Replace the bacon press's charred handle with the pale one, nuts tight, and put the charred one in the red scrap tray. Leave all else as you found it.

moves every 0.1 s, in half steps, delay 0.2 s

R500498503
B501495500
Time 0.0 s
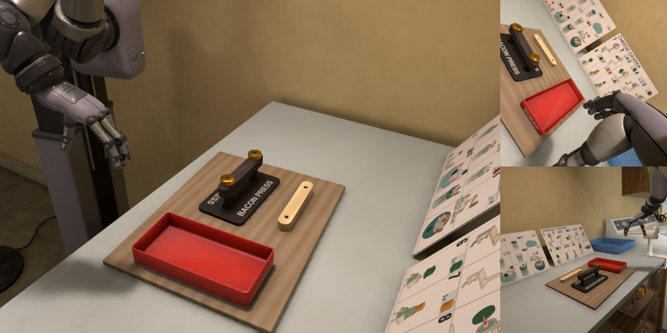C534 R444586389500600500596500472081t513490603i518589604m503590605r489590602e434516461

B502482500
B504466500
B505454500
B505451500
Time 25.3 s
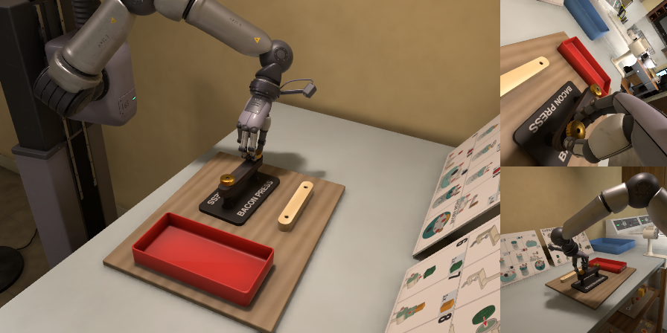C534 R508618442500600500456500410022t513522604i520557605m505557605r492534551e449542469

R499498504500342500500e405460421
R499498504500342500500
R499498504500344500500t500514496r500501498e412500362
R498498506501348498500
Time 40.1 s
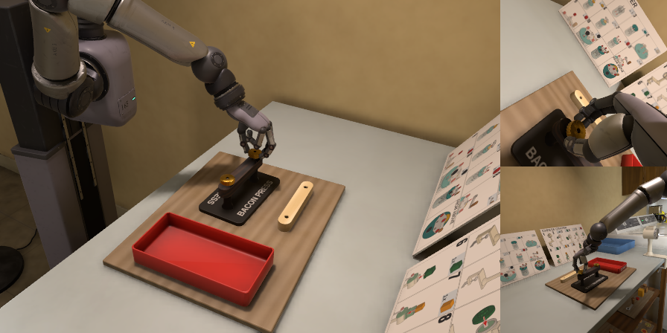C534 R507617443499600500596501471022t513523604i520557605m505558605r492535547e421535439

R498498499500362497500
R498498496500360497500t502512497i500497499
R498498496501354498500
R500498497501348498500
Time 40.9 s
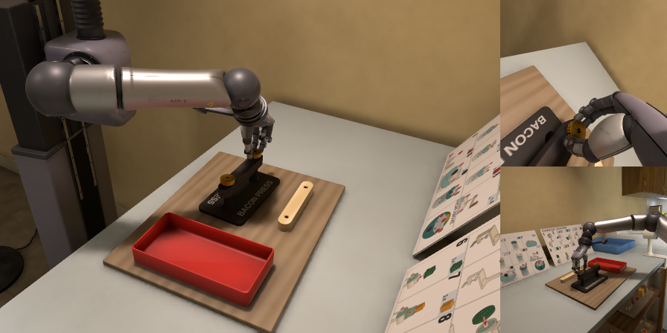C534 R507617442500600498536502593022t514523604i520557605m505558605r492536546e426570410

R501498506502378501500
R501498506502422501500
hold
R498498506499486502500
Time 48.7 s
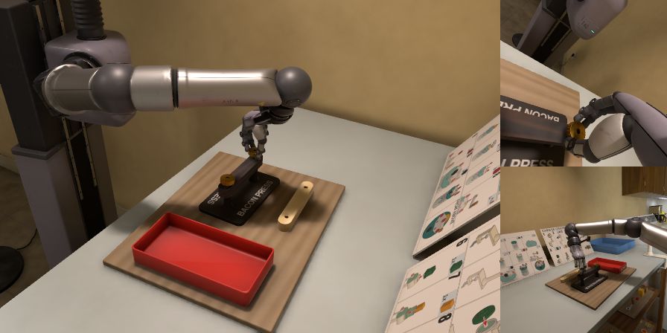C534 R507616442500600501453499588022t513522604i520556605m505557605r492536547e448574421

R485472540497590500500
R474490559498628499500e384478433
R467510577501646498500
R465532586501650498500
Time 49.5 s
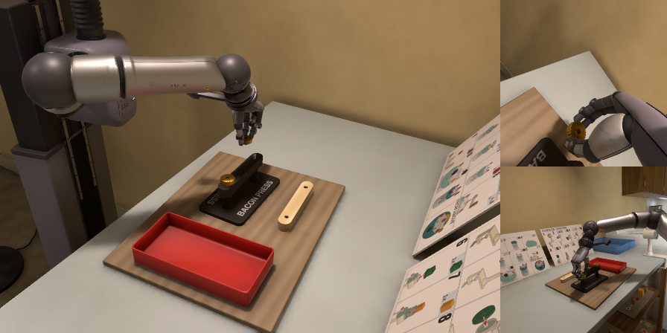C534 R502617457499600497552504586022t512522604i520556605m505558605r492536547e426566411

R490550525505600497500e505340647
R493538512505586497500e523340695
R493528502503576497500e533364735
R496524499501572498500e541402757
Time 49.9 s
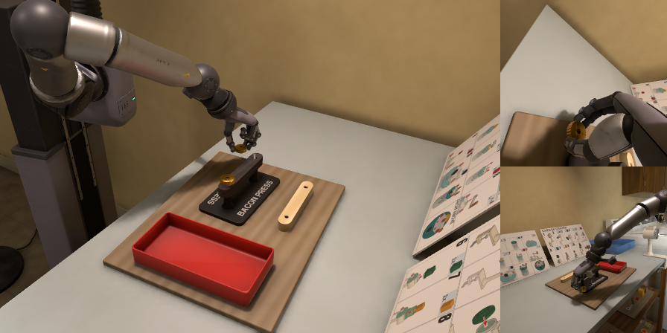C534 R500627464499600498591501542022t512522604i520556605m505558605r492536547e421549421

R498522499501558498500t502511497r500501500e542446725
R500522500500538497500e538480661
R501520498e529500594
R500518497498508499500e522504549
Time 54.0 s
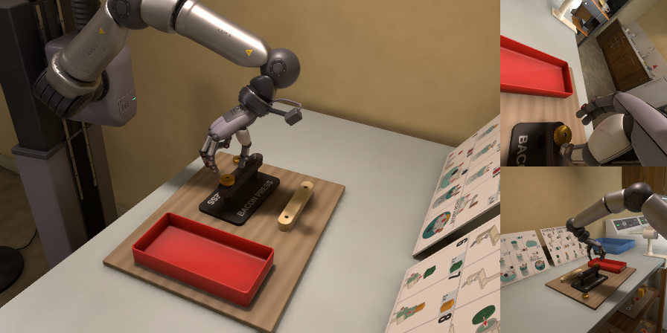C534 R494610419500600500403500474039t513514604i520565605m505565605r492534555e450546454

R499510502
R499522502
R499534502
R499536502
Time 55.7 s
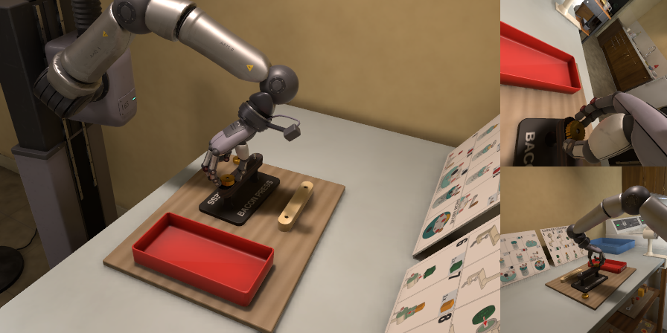C534 R494618419500600500404500473028t513519605i520560605m505560605r492534555e452548454

R500498503498468499500t500506499i499499500m500498499
R500498503498432499500t501513497i499496499m500495498r500500498e470466517
R500498503500396500500t501517495i499493498m500493497
R500498503500366500500r500500497e429438517
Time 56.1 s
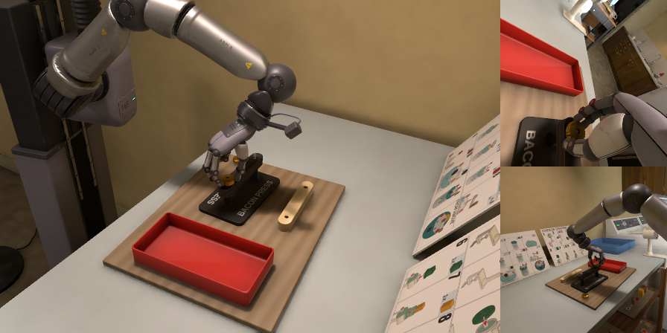C534 R494618418500600500407500463024t513521605i520557606m505557606r492534555e451547455

R500498503500352500500t500518495i499491498m500490497
R500498503500346500500r500500498e402440496
R499498504500344500500m500491497r500500498
R499498504500344500500e388458459
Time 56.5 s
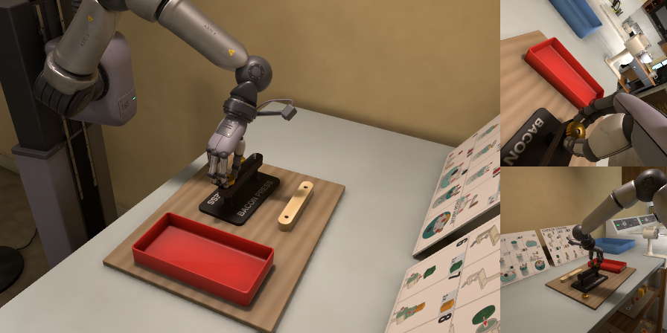C534 R494618419500600500450500413022t513522605i520555605m505557605r492534552e443539458

R498498506500348500500t500518495i499494498m500492497r500500498
R498498506500368500500t500517495m500493497r500501498e400486430
R499500504500390500500t500516495
R498502506502408501500r500501498e458492494
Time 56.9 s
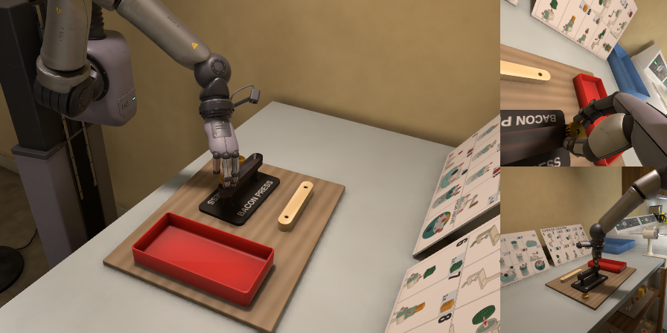C534 R494618419500600500529500404022t513521605i520555605m505556605r492534550e427532453

R498502506502420501500t499517495i499492498m500492497e491484545
R499498504500432500500t499517495m500491497r500501499e510482566
R500498503497442497500i499490497e512490549
R500498500498450496500m500488496r500501499e506496521
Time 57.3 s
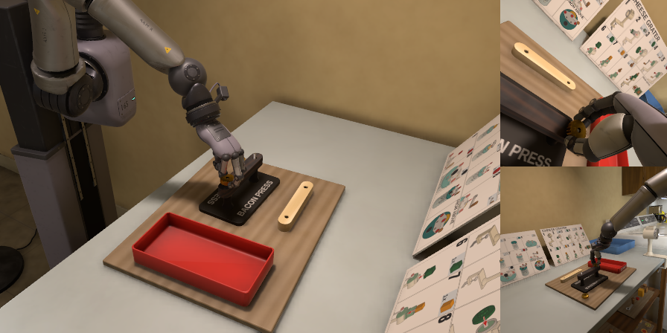C534 R493618419498600501572502431022t513524604i520557606m505558605r492535547e417530449

R500498497498456496500e502500501
R500498497498458499500e497502487
R501498498500458500500e494504479
R500498500500452500500t501511497i499494498m500491497e491506470
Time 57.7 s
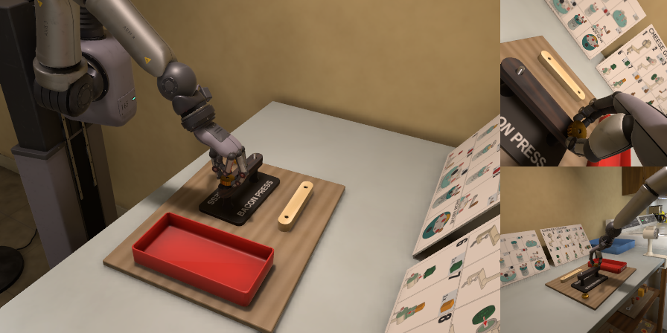C534 R493618420500600500588500453021t512523604i520556605m505558605r492536546e419529455

R500498500500432500500i499494499m500492498e482514446
R499498502498412499500
R500498503498392499500e467540389
R500498503500372497500
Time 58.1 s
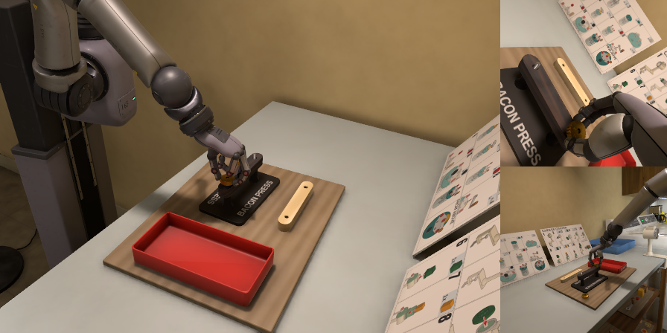C534 R493618419499600500598501478022t513522604i520556605m505557605r492536546e417530451

R499498502500358500500e497570378
R500498500500350500500t500515496
R498498499500346500500t500517495i499494498m500492497
R498498499500346500500t500519495
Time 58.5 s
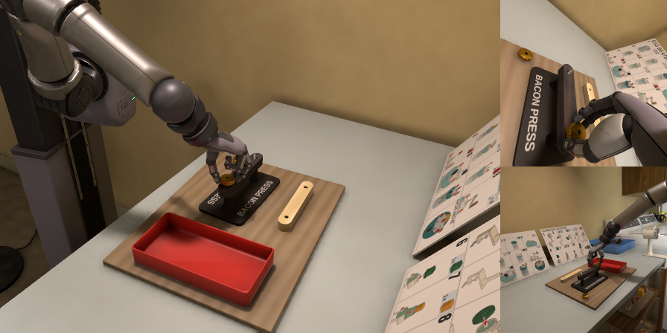C534 R493618419500600500590500543022t513521605i520555605m505556605r492536546e413537433

R498498499500344500500i499494498e592574462
R500498500500344500500
R500498500501362498500i499493498m500492497
R500498503503404500500
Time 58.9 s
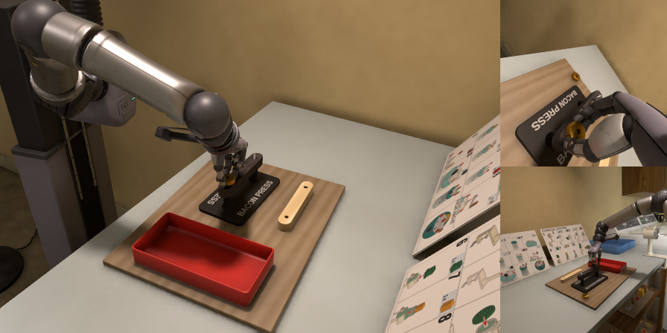C534 R493618419500600499531501595022t513522605i520555605m505556605r492536546e422549421

hold
R500498503500478500500
hold
hold
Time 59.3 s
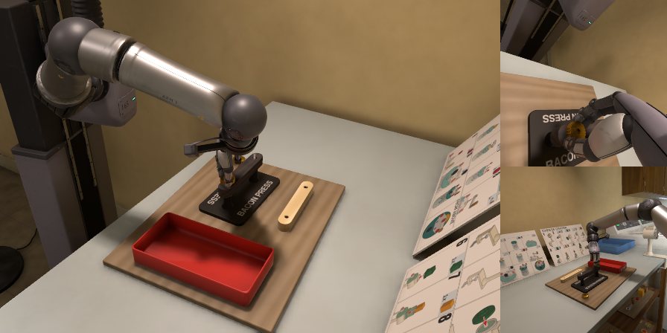C534 R493618419500600501481499598021t513522605i520555605m505557605r492536546e434556421

hold
hold
R501500506e493514484
Re486528470
Re479540459
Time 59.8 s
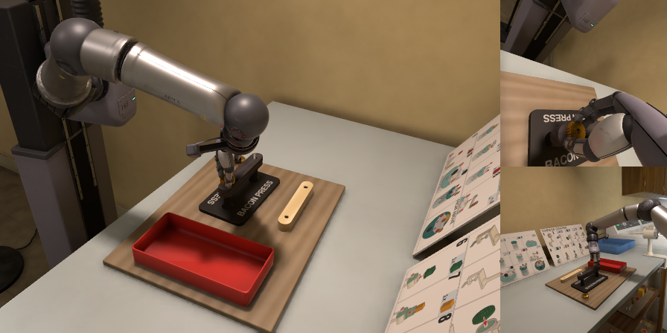C534 R493618419500600500479500598021t513522605i520555605m505557605r492536546e434556421

Rt499517495e480546458
Re482550459
Re485552462
Re487552466
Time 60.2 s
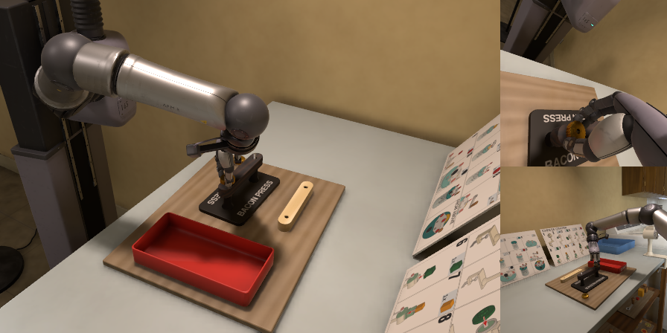C534 R493618419500600500479500598022t513522605i520555605m505556605r492536546e432561417

Re490554468
R500498503e492554472
R500498503500502500500t499509498i500497499m500496499e492546478
R500498503499506502500t500499500i500501500m500501500
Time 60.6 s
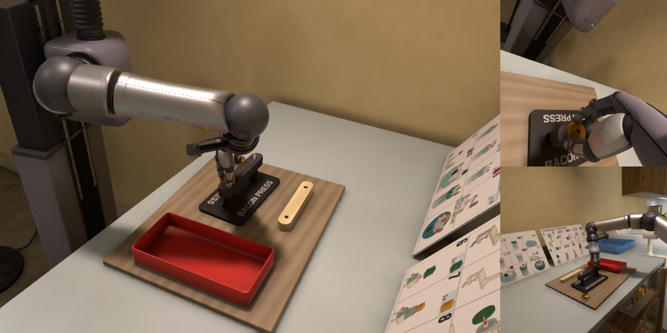C534 R493618419500600500479500598022t513521605i520555605m505556605r492536546e430568411

R500498503499534502500t500498500i500502500m500502500
R500500500499574502500t500497500i500503500m500503500
R498500499500612500500t500497500i500504500m500504500
R497498500501634498500t500496500i500505500m500504500r500499503
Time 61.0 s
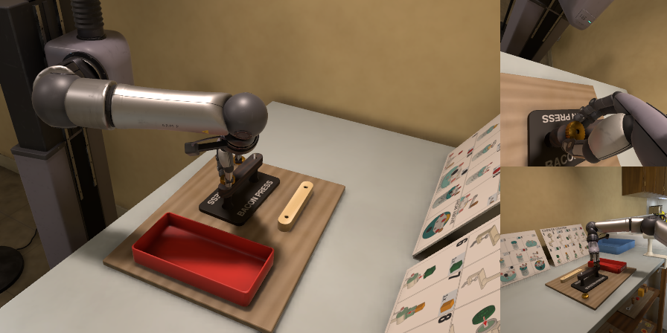C534 R493618419500600499486501599026t513519605i520557605m505558605r492536546e428574409

R497498503501642498500m500503500r500499504
R499498507501646498500t499499500r500500505e384540477
R501498508501646498500r500499505
R501496508501646496500r500499504
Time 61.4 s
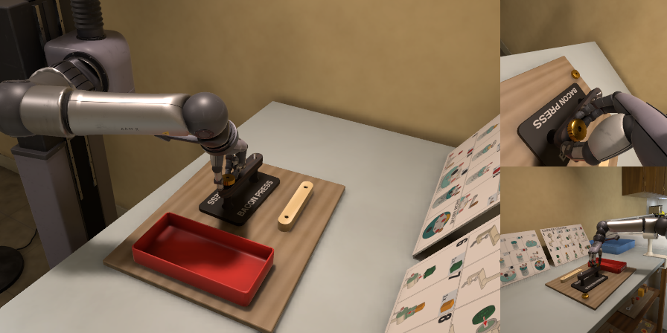C534 R493618418499600498552502586034t513515605i520562605m505562605r492535550e413575404

R502496507501646496500r500499503
R505496507501646496500e472508500
R505496507501648496500r500500501e499482504
R506496505499648494500r500500501
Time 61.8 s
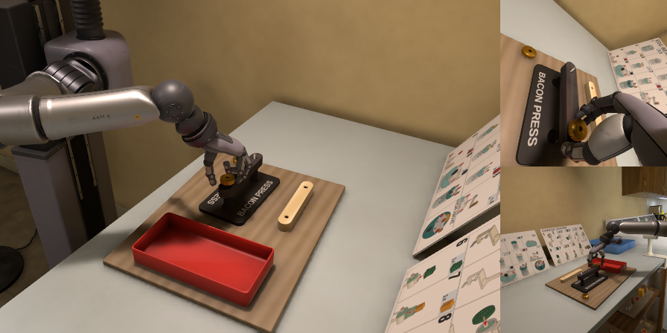C534 R492618419498600499597502526034t512516605i520562605m505563605r492534554e399581402

R506494502498648496500
R506494499497648495500
R506496499498648496500
R503498500498648496500
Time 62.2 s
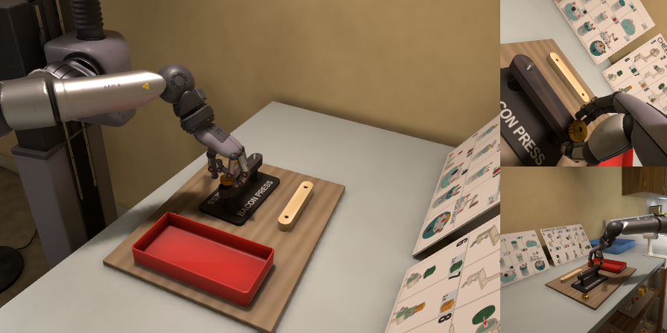C534 R493618420498600500587502451034t512516605i520562605m505563605r492534555e401576403

R503498500498648496500
R503496500497648497500e617440569
R503496503497648497500
R503498503497646500500e608468574
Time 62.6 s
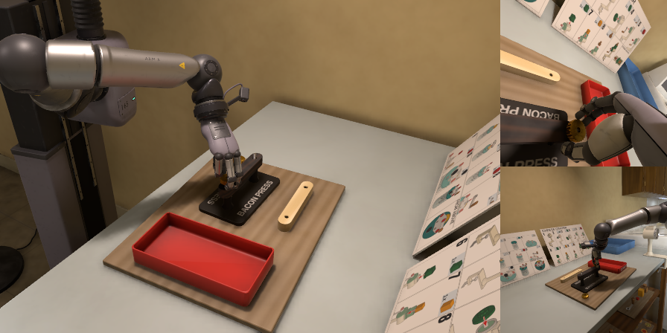C534 R493618419499600501528501404034t512516605i520562605m505563605r492534555e416560411

R500500503497646500500e601462591
R500500503499646502500e595460605
R499496502497646500500e589468612
R499494502498646499500e582484604
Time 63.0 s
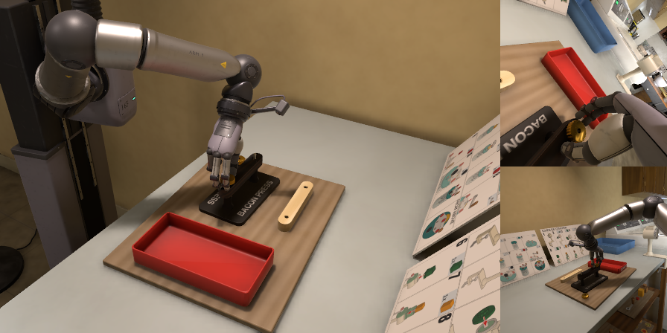C534 R494618419499600501453500412034t512516605i520562605m505563605r492534555e433554422

R502494501497620497500e563496581
R503494503t501500499
R502496504498538499500
hold
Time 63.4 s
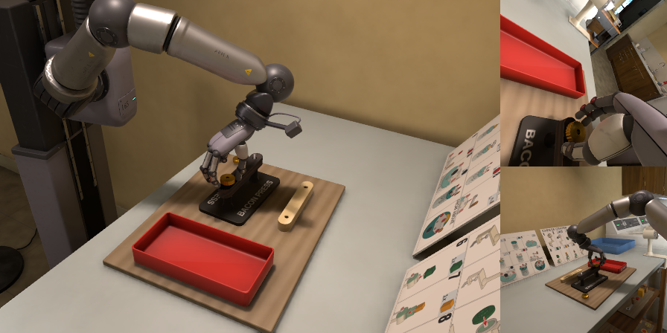C534 R493618418499600500406499465034t512516605i520562605m505563605r492534555e445550438

R497498503500504500500
hold
R500498503i499499500m500499500
Rt500504501i499495500m500495500
R500498503501496498500i500495500e501496508
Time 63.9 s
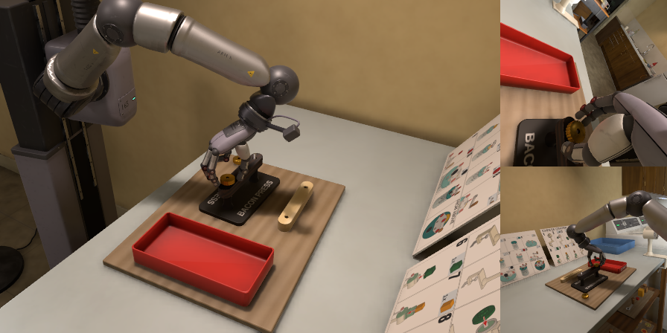C534 R494618419500600500403499475034t513516604i520562605m505563605r492534555e448550441

Rt500504500i500495500m500495500e501494511
R497498503500494500500t500505500i500496500m500496500
R497498503500488500500t500502500i500499500m500499500
R499498502500476500500t500506499i500498499m500497499r500500499
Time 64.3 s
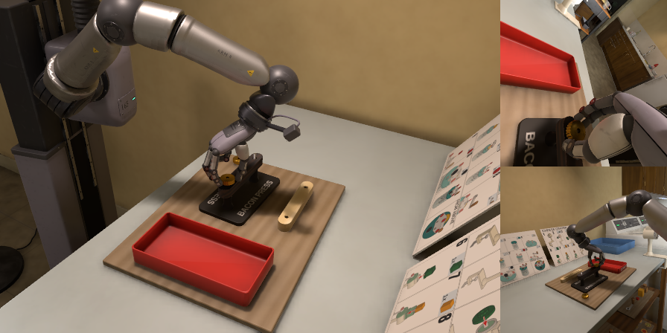C534 R494618419500600500404500474026t513520605i520557605m505558606r492534555e448550442

R500498503498448499500t501511497i499496499m500495498r500500497
R500498503498408499500t501513496i499494498m500494497e461464507
R500498503498376499500t500512497
R500498503500356500500t500512497i499493499m500493498r500500498e421450492
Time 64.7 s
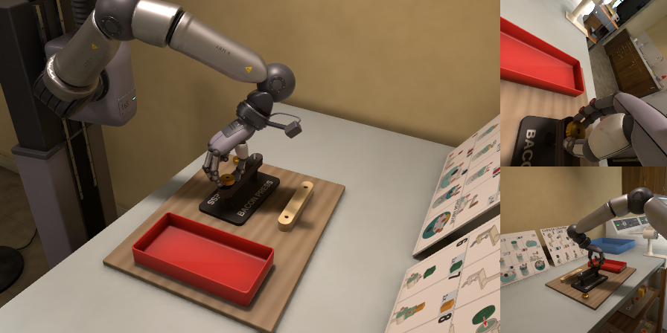C534 R494618419500600500409500459023t513522604i520557605m505557605r492534554e447548443

R500496503500348500500r500500498
R500496503499344502500t500513497r500500498e396462463
R501498506499344502500
R501498506499342502500i500495498m500495498r500500498e380494429
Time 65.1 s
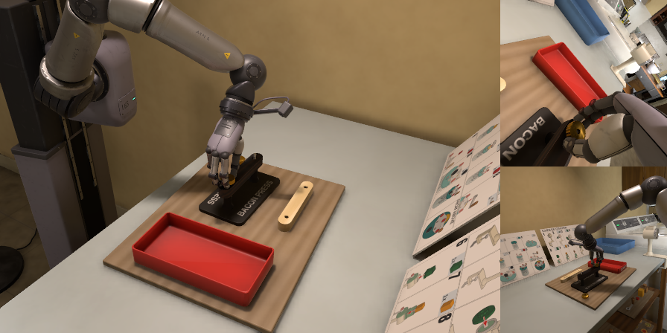C534 R494618419501600500460501408022t513521604i519555605m505556605r492534551e437541443

R501498506500348500500
R498498506500358500500
R498498506500368500500r500501498e387572388
R499498504498378499500e396620365
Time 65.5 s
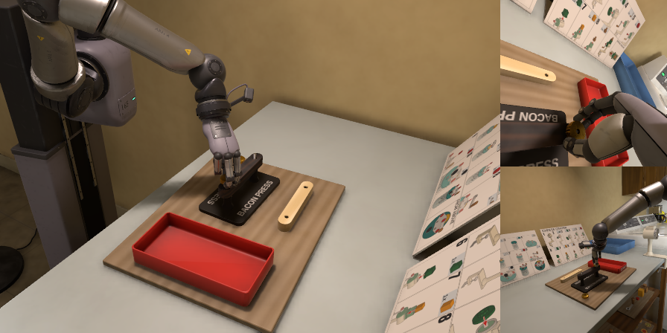C534 R494618419500600501539501408022t513521604i520555605m505556605r492534549e420538434

R499498504498386499500e409654362
R500498503498390499500e429670382
R501498506498380499500t499512497i499493499m501493498r500501499e453676406
R500498503500368500500e474662431
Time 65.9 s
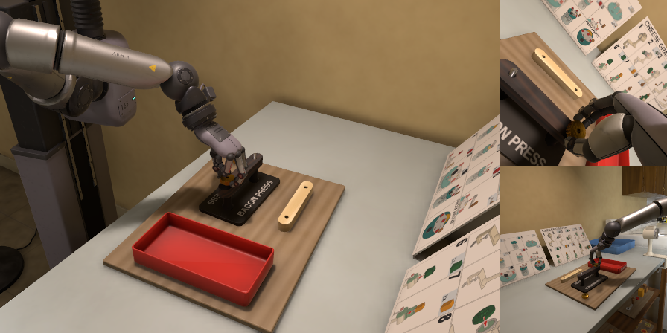C534 R493618419500600500587501451022t513522604i520556605m504557605r492535547e403552416

R497498500500358500500
R496500499501354498500
R497498500501350498500
R498498499503346497500e576488503
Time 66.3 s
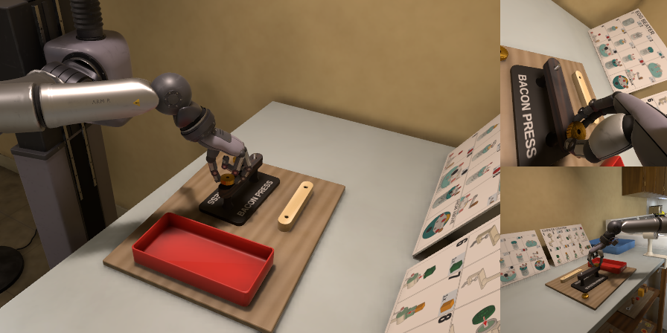C534 R493618419498600500599502516022t511522605i520555605m505557606r492536547e398576403

R500498500503342497500
R500498500503342497500t502512496
R500498503503340497500
R502498504501346498500
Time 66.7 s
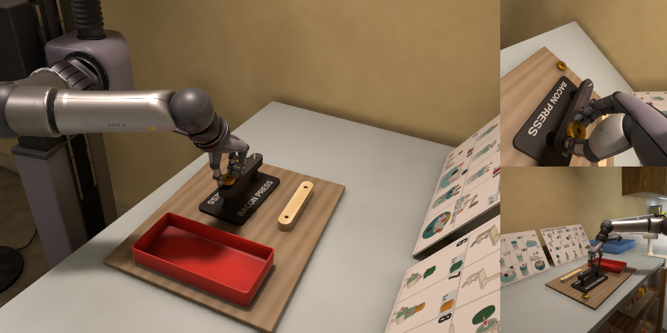C534 R493618419499600499558501582022t512522604i521556606m505558606r492536547e407576403

R501498506503382500500
R501498506502428501500
hold
hold
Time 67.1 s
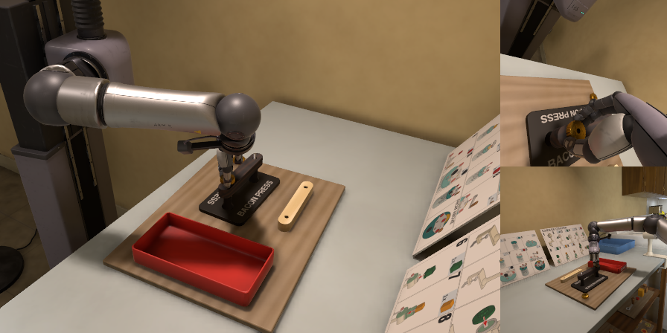C534 R493618419500600500487500599022t513522604i521555606m505557606r492536547e425573408

hold
hold
R500498503498504499500t500511498i499496499m500495499
R499498502498514499500t500504499i500498499m500498499
R499498502498550499500t500499500i500501500m500501500
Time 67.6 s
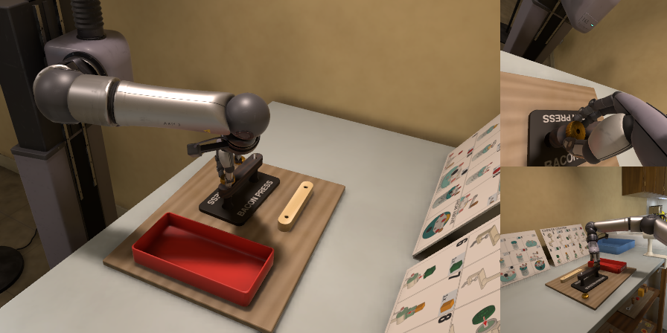C534 R493618419500600500478500598022t514521604i521555606m505556605r492536547e429572409

R498498499500590500500t500498500i500502500m500502500e421512471
R497498500500622500500t500497500i500503500m500503500
R497498500501638498500t500496500i500504500m500504500
R499498504501644498500t500497500i499507500m500505500r500499504
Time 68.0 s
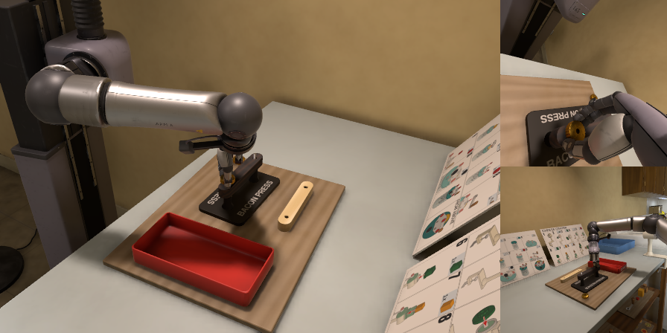C534 R493618419500600499498501600025t513519604i521557606m506558606r492536547e424572408

R501498506501646498500m500504499r500498505
R501498508503646497500t499500500i499503500m500502499r500498507e406536487
R502496510503646497500i500500499m500500499
R504496508501644496500i500499500m500499500r500500503e457538493
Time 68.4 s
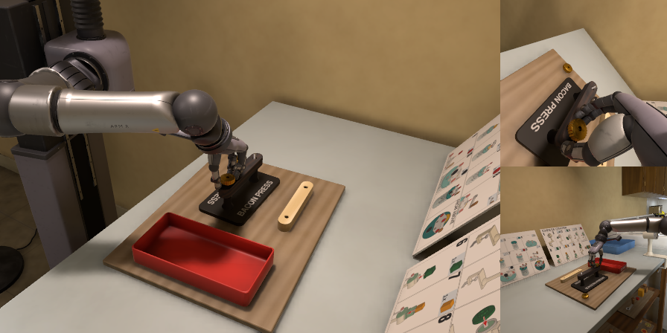C534 R493618418499600498566502575035t513516604i520563606m506564606r492535550e406576403

R505494507501642496500i500499500r500500502e484518497
R505496504499644494500
R506494502499646494500
R506494502499648494500
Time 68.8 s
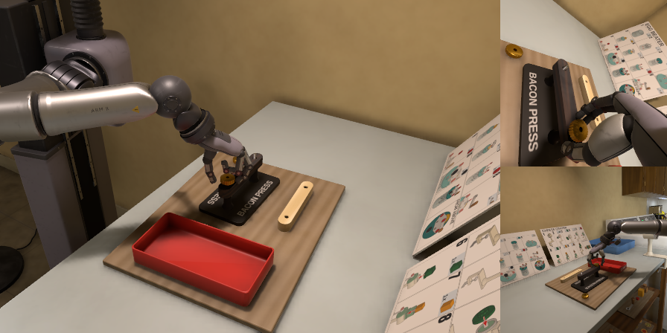C534 R492618419498600499599502510035t512516604i520563605m506564605r492534555e398580402

R504496501498648496500e583402538
R506498499498648496500
R506498499497648497500
R504498501497648497500
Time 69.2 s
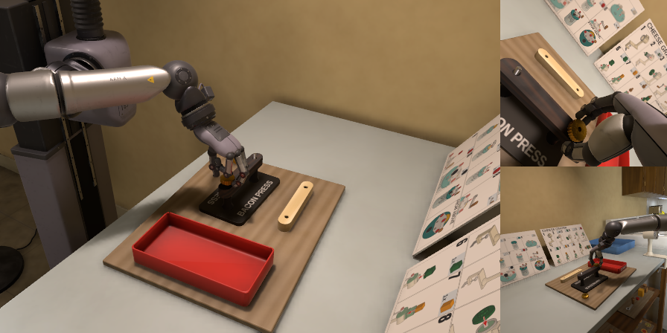C534 R493618420499600500579501439034t512516604i520563605m506563605r492534555e405570405

R503496503497648497500
R502496501497646497500
R502498501498646499500e603462580
R499500502497646500500e597460596
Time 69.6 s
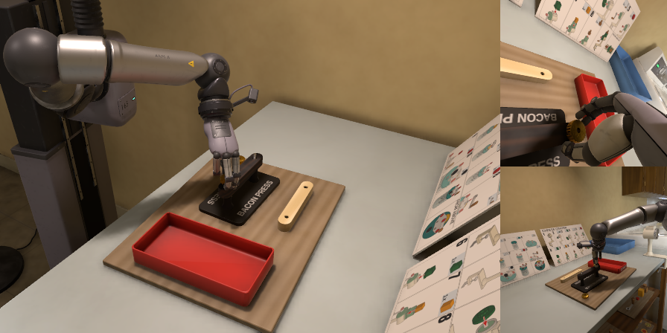C534 R494618419499600501513501401034t512516604i520563605m506563605r492534555e422557415

R500498503497646500500e593460611
R499496502497646500500e587472611
R499494502498642499500e580488600
R502494501498608496500
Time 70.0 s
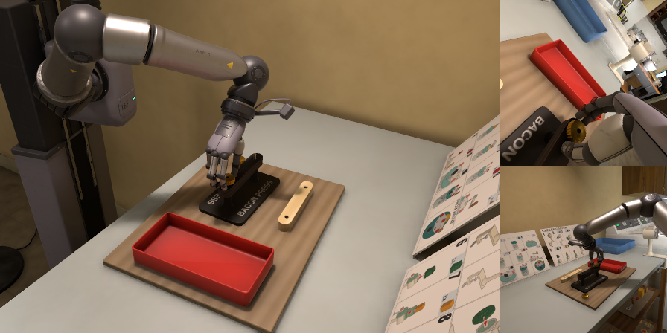C534 R493618419499600500440500420034t512516604i520563605m506563605r492534555e437551428

hold
R502496504500528497500
hold
hold
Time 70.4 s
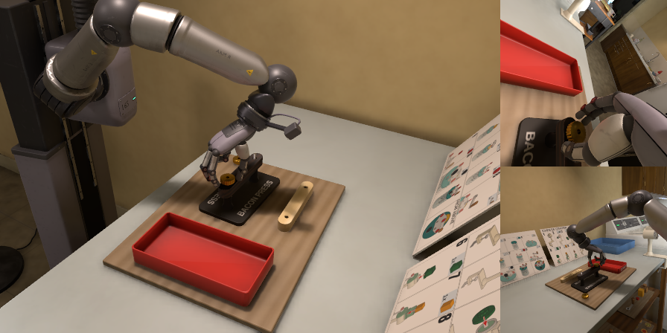C534 R494618418500600500404500471034t512516604i520563605m506563605r492534555e447550440

hold
R499498504500498500500t500503500i500496500m500497500e503496513
R497498503500496500500t500504500i500495500m500495500e503494515
R497498503500494500500t500504500i500495500
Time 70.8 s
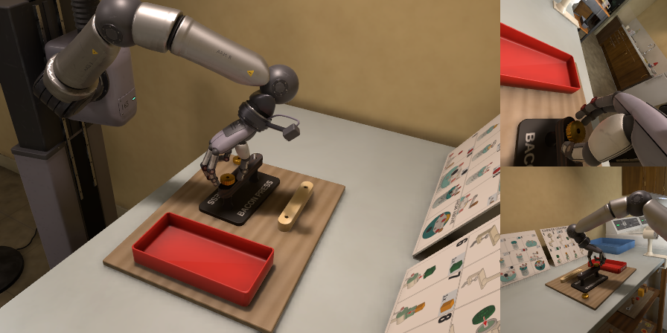C534 R494618418500600500403500475034t512516604i520563605m506563605r492534555e448550441

R497496503500492500500t500504500i500495500m500495500
R499498502500484500500t500504500i500496500m500495500
R499498502500468500500t500502500i500499500m500499500
R500498503500432500500t501507498i499497499m500498499r500500498
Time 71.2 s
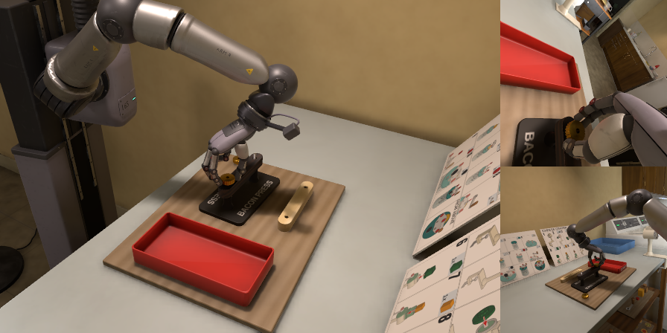C534 R493618419500600500404500472025t513520604i520557606m506558605r492534555e448549442

R500498503500394500500t501512497i499495498m500496498e455458507
R500498503500366500500t500512497r500500497
R500496503500352500500t500512497i499493498m499494498e415448487
R499496504500346500500r500500498
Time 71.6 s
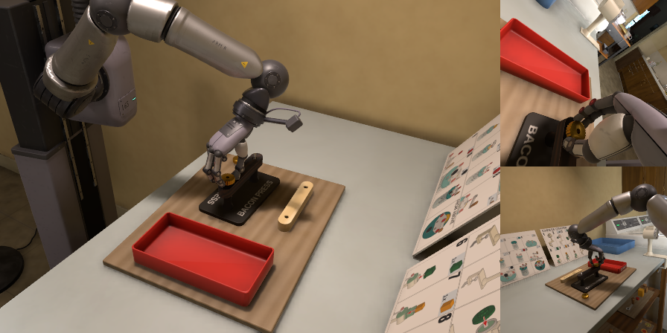C534 R494618418500600500420500440023t514521604i520556605m506557605r492534554e445546444

R499496504499344502500t499513497i500494499r500500498e391466456
R501496506498342499500r500500498
R499498507498346499500e378502425
R498498506498362499500r500500498
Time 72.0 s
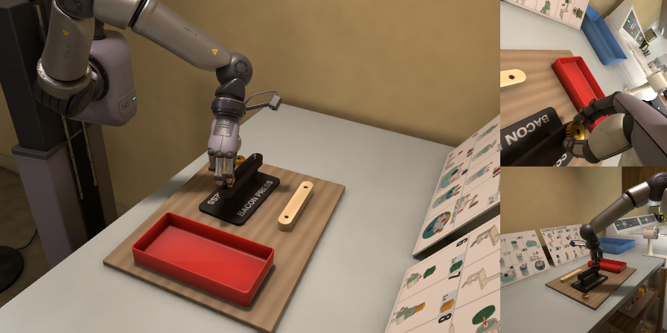C534 R494618419500600500488500401022t514521604i520555605m505556605r492534551e431538441

R498498506500380500500
R499498504500396500500e412552414
R499498504500398500500r500501499e411604379
R499498504500390500500e411656359
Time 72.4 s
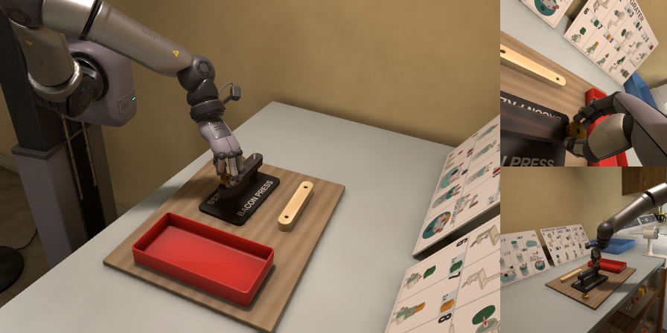C534 R494617419500600500557500418022t513522604i521556605m505557605r492534549e414539431

R497498503500378500500e423692364
R499498502500368500500t500511497m501493498r500501499e444700392
R499498502498360499500e470674426
R497498500500354497500
